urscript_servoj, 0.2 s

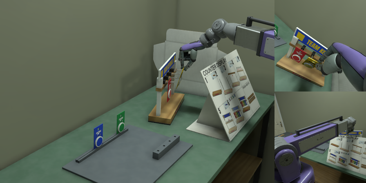R joints 21 93 97 30 -56 -39, 721 -158 221, 14 8 -99, 97 18 15, 0, tips 15 42 122, 17 54 121, 6 34 77, -8 29 68, -17 31 61. Torso joints 694. Base. Camera 79 1247 697, 50 -79 -36, -84 -54 2
servoj([0.3716, 1.6190, 0.097, 0.5199, -0.9840, -0.6842])
rq_move(255)
set_thumb([0.015, 0.042, 0.122])
set_index([0.017, 0.054, 0.121])
set_middle([0.006, 0.034, 0.077])
set_ring([-0.008, 0.029, 0.068])
set_little([-0.017, 0.031, 0.061])
set_torso([0.694])
set_base([0.000, 0.000, 0.0000])

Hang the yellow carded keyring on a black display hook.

servoj([0.3629, 1.5678, 0.101, 0.5276, -0.9340, -0.7056])
rq_move(254)
set_thumb([0.016, 0.050, 0.119])
set_index([0.018, 0.050, 0.120])
set_middle([0.006, 0.033, 0.076])
set_ring([-0.008, 0.029, 0.067])
set_little([-0.016, 0.031, 0.061])
set_base([0.000, 0.000, 0.0005])
